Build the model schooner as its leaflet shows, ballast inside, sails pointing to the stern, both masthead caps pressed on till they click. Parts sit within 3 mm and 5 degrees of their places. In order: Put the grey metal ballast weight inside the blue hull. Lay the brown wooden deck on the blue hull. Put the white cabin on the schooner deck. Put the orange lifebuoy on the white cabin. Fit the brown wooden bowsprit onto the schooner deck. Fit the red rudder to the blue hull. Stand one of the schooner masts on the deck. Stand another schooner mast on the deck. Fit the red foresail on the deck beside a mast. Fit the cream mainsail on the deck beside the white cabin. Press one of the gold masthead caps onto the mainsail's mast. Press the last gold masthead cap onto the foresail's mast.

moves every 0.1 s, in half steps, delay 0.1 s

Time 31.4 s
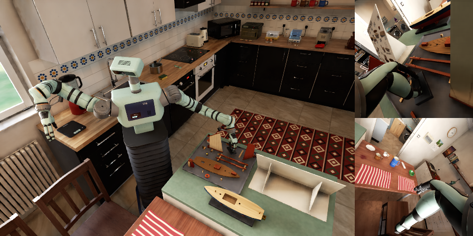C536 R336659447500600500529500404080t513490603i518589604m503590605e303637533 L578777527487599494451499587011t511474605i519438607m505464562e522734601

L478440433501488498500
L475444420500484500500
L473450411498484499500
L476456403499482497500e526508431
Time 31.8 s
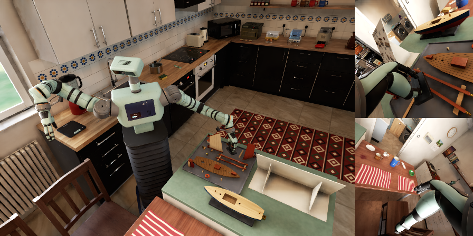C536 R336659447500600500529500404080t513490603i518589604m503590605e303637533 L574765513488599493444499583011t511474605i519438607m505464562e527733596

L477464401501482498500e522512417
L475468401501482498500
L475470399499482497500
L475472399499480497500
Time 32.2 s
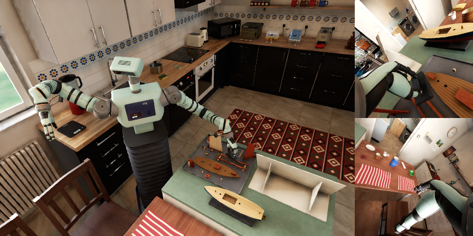C536 R336659446500600500529500404080t513490603i518589604m503590605e303637533 L568758489491599492432499573011t511474605i519438607m505464562e533735573

L477474399499480497500
L477476399499482497500
L475480399499482496500
L475484399499482496500
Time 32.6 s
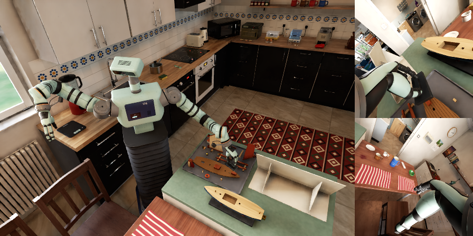C536 R336659446500600500529500404080t513490603i518589604m503590605e303637533 L563753466494599492422500562011t511474605i519438607m505464562e531734549

L475486399499482496500
L476492397499480496500
L477498399497480495500
L479506406497482495500
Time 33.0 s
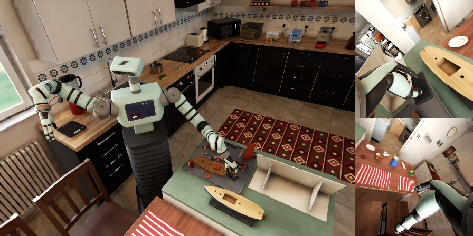C536 R336659446500600500529500404080t513490603i518589604m503590605e303637533 L558752442498600492413502550010t511474605i519437607m505464562e524728526

L482514416499484496500
L485524432499488497500
L490532450499492497500
L494536475
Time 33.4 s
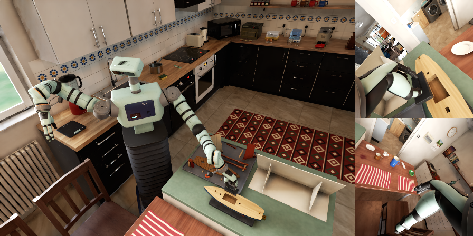C536 R336659446500600500529500404080t513490603i518589604m503590605e303637533 L555757425501600492408505540010t511474605i519437607m505464562e517719510

L498536493498498499500
L501526503
L501514504
hold
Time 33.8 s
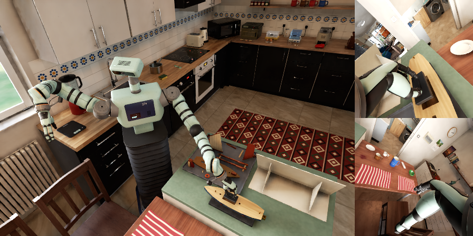C536 R336659446500600500529500404080t513490603i518589604m503590605e303637533 L554764422502600491408506538010t511474605i519437607m505464562e515718508

L499500504
hold
hold
hold
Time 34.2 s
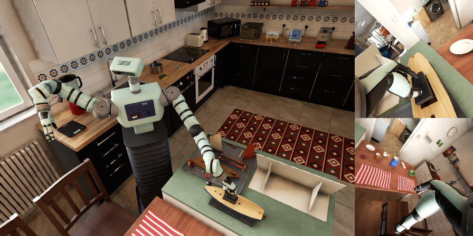C536 R336659446500600500529500404080t513490603i518589604m503590605e303637533 L554765422502600491408506538010t511474605i519437607m505464562e515718508

hold
L502494507
L501494509
hold
hold
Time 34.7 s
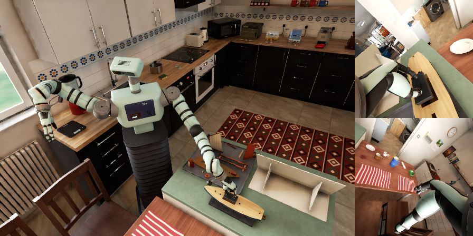C536 R336659446500600500529500404080t513490603i518589604m503590605e303637533 L554765423502600491408505538010t511474605i519437607m505464562e515719509

hold
L497492503503500499500
L492490504
hold
L499498504
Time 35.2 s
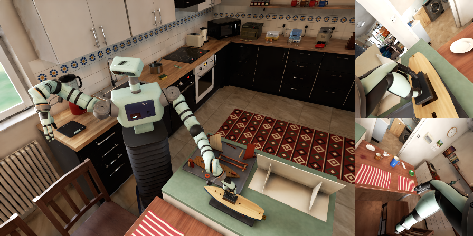C536 R336659446500600500529500404080t513490603i518589604m503590605e303637533 L553764423503600493408505538010t511474605i519437607m505464562e515719509

hold
hold
hold
L499496502494500500500
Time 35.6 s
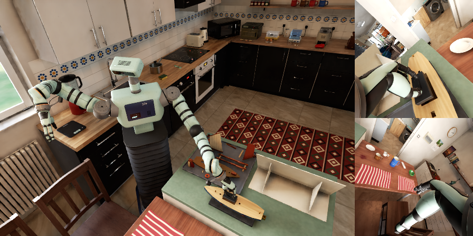C536 R336659446500600500529500404080t513490603i518589604m503590605e303637533 L553764423503600493408505538010t511474605i519437607m505464562e515719509

L499498502487500502500
L501500504484500503500
L503500505482500502500
L503502505489500502500
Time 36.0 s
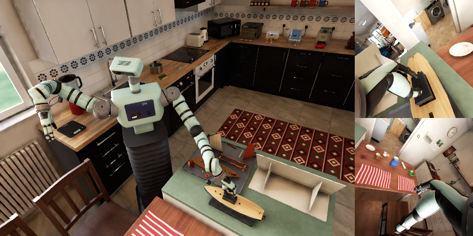C536 R336659446500600500529500404080t513490603i518589604m503590605e303637533 L553765423501599484408508538010t511474605i519437607m505464562e516724513

L501504504
hold
L497496503
L496494505
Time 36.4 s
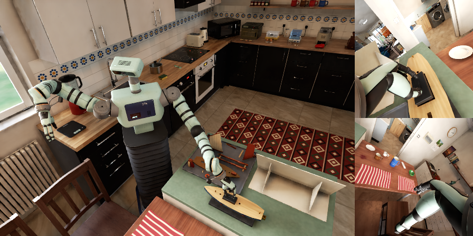C536 R336659446500600500529500404080t513490603i518589604m503590605e303637533 L553766423501598480408508537010t511474605i519437607m505464562e517724514

L496496505499500502500
L499496504503500505500
L501498503504500506500
L503498503503500505500
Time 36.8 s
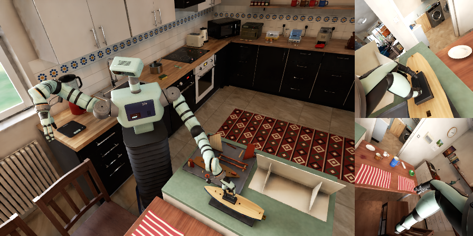C536 R336659446500600500529500404080t513490603i518589604m503590605e303637533 L553766423498598481407505537010t511473604i520437607m505464562e516724514

L504496506
L504494508503500499500
L504494508503500497500
L501496503509500492500
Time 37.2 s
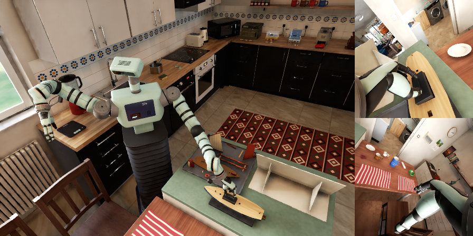C536 R336659446500600500529500404080t513490603i518589604m503590605e303637533 L553767424497598483407504538010t511473604i520437607m505464562e517723513

L498498499517500489500
L497498497513500492500
L497500497506500496500
L498502499
